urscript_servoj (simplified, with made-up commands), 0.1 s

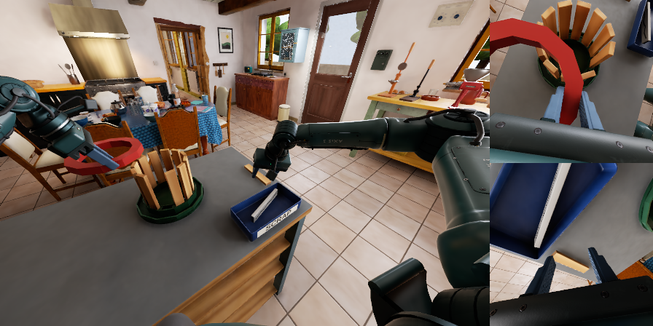R joints 106 56 -112 106 -100 62 -107, 529 -256 120, 39 7 -92, 30 93 20, 56. L joints 80 31 -49 67 -98 99 -36, 604 189 234, 16 -40 -90, -92 -38 0, 26. Torso joints 404. Base. Camera 113 -31 491, 78 -29 -56, -35 -94 0
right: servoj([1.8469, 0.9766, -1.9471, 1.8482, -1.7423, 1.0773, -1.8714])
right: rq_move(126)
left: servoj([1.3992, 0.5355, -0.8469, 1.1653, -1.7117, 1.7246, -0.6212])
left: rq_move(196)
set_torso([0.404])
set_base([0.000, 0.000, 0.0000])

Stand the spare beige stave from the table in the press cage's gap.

right: servoj([1.8210, 0.9741, -1.9443, 1.7574, -1.7296, 1.0201, -2.1147])
left: servoj([1.3994, 0.5391, -0.8464, 1.1756, -1.7150, 1.7212, -0.6192])
left: rq_move(255)
set_base([0.000, 0.000, -0.0001])
